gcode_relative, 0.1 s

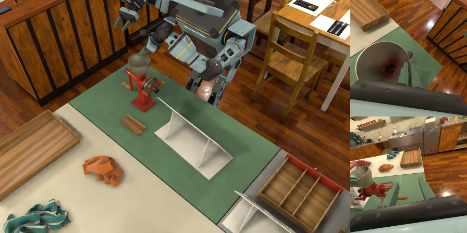R 500 -294 364, 91 16 -40, 17 -99 0, 51. L 554 -52 341, 35 -53 -77, -82 -57 2, 5. Base. Camera 1479 1058 1501, -47 -44 -76, -68 73 0

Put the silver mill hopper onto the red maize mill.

T2 G91 G1 X-0.1 Y-0.1 Z-3.5 A0.0 B0.0 C0.0 S0.0
